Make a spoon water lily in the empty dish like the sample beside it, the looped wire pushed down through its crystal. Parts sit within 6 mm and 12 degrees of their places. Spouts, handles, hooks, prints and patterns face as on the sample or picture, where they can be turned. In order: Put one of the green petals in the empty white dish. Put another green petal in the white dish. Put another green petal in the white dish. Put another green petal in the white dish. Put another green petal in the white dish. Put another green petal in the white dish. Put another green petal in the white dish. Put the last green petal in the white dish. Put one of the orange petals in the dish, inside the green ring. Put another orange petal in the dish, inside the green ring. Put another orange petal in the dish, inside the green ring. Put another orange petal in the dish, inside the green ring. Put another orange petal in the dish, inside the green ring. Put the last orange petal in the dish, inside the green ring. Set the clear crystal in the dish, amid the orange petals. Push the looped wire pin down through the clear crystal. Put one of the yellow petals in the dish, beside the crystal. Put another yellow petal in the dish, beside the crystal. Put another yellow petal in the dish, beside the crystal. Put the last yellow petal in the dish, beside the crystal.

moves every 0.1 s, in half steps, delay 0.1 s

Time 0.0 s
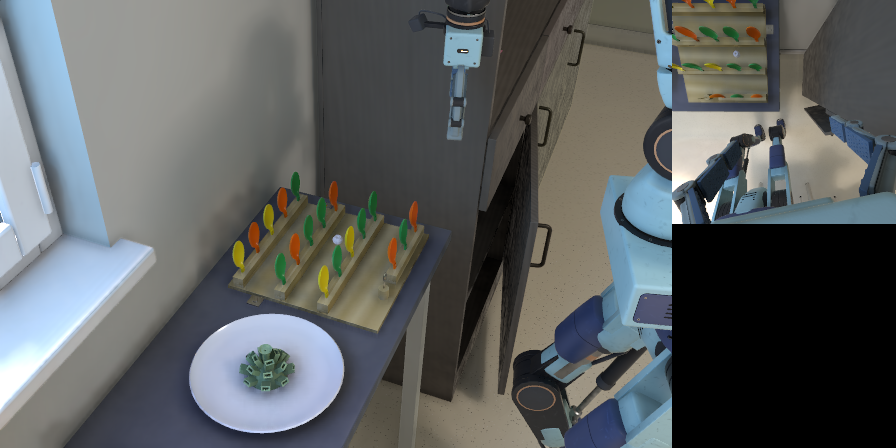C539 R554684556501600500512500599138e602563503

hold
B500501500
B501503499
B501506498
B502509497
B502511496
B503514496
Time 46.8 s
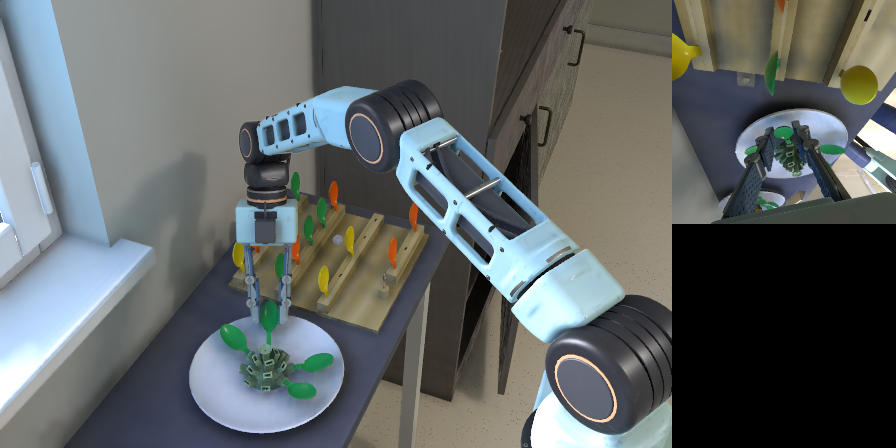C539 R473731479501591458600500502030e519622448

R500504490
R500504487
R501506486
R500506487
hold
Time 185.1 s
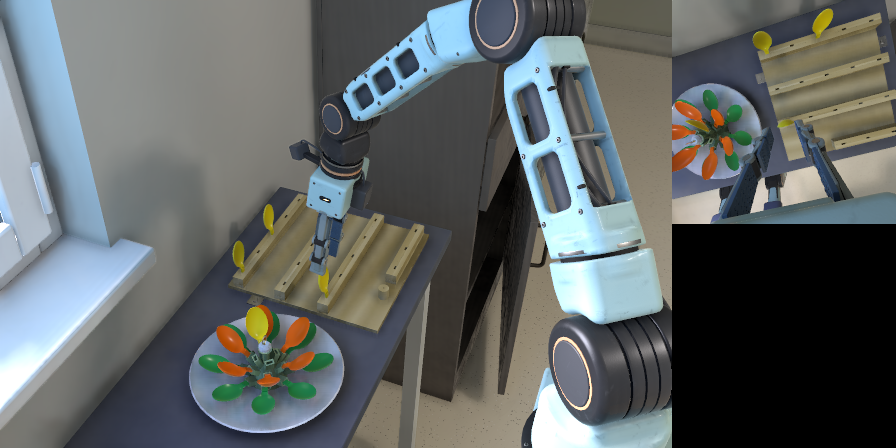C539 R496713494486599505539501592040e551586442

R501514502
R500504500501500502500
hold
hold
hold
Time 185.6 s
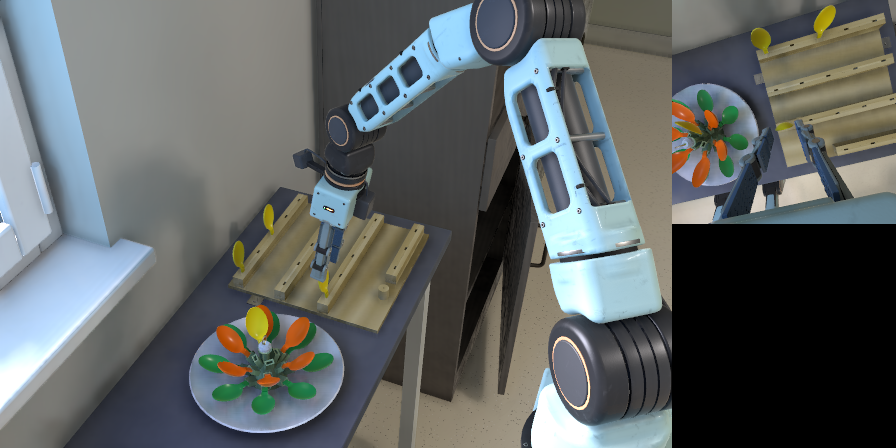C539 R496717495483598507538500592040e552588444

hold
R497516500
R494532502
R493538504
R495532504
R497518503
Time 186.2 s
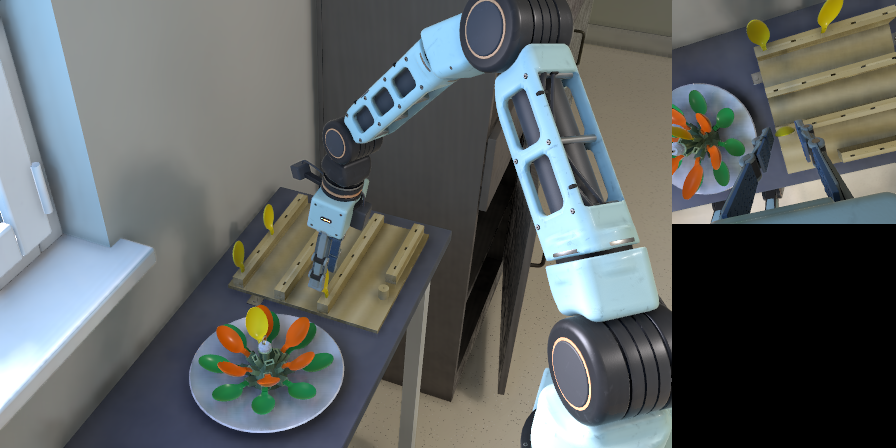C539 R495724495484598506538500592040e550591446

hold
hold
R500498500500500500489
hold
hold
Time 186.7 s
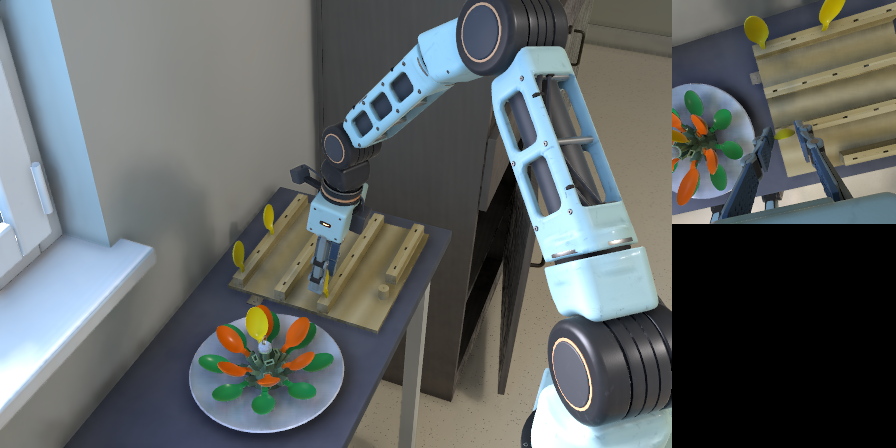C539 R495725496484598506538500592034e549593447

hold
hold
hold
R497480500e513492497
R497458500e517480489
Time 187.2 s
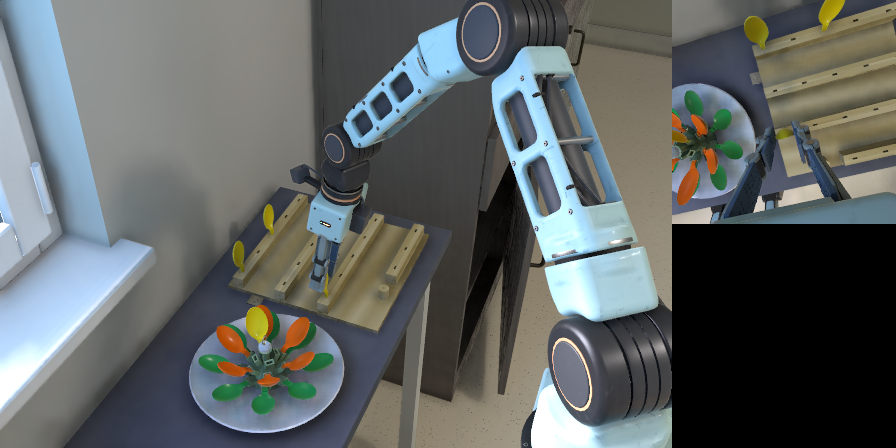C539 R495724495484598506538500592030e549592447

R499432498497506500500e513466474
R493422495496512501500e509462467
R491430489494522499500e502466465
R493450482493532498500
R493468482492536499500
